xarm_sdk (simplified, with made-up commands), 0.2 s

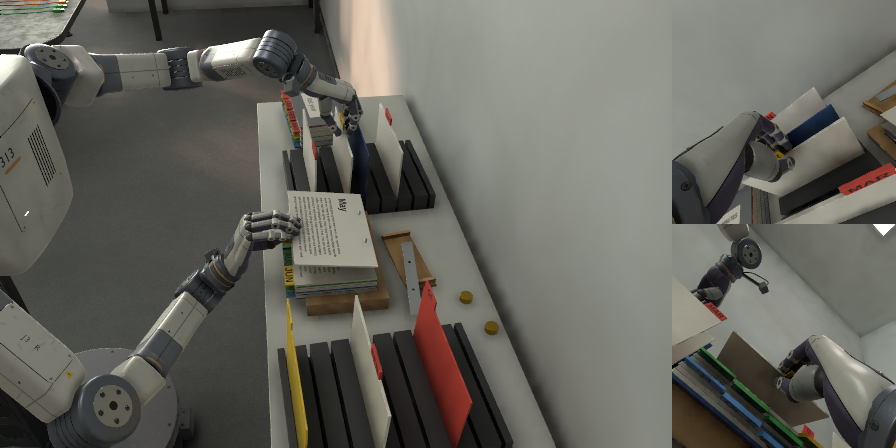R 541 63 115, 98 20 6, -10 18 98, 0, tips 16 41 123, 21 55 126, 4 53 125, -12 50 121, -27 50 109. L 625 342 155, 17 3 -98, -97 -19 -17, 9, tips 15 -35 124, 21 -59 125, 4 -59 125, -12 -60 122, -28 -62 109. Base. Camera 644 -739 818, -2 76 -65, 100 3 0
right.set_servo_cartesian([540.5, 62.9, 114.5, 86.3, 11.4, 100.6])
right.set_gripper_position(0)
right.move_thumb(15.5, 41.2, 123.5)
right.move_index(20.6, 54.6, 125.6)
right.move_middle(4.4, 52.5, 125.1)
right.move_ring(-12.1, 50.5, 120.8)
right.move_little(-27.1, 50.1, 108.6)
left.set_servo_cartesian([625.3, 341.6, 155.1, -170.0, 0.1, -78.9])
left.set_gripper_position(83)
left.move_thumb(14.7, -34.7, 124.4)
left.move_index(20.7, -58.9, 125.0)
left.move_middle(3.9, -59.0, 125.0)
left.move_ring(-12.2, -60.1, 121.8)
left.move_little(-27.8, -62.0, 109.0)
base.move(0.0, 0.0, 0.0)

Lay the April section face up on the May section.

right.set_servo_cartesian([540.5, 62.3, 107.6, 87.9, 11.4, 101.0])
right.set_gripper_position(2)
right.move_thumb(16.4, 76.1, 103.5)
right.move_index(19.3, 31.5, 113.7)
right.move_middle(4.6, 44.7, 121.1)
right.move_ring(-11.7, 47.7, 119.6)
right.move_little(-26.5, 49.1, 108.2)
left.set_servo_cartesian([622.9, 340.9, 148.7, -170.0, 0.1, -78.9])
left.set_gripper_position(5)
left.move_thumb(14.7, -40.6, 124.4)
left.move_index(20.7, -55.0, 125.0)
left.move_middle(3.9, -55.1, 125.0)
left.move_ring(-12.2, -54.3, 121.8)
left.move_little(-27.8, -57.1, 109.0)
base.move(-0.2, -0.1, 0.0)
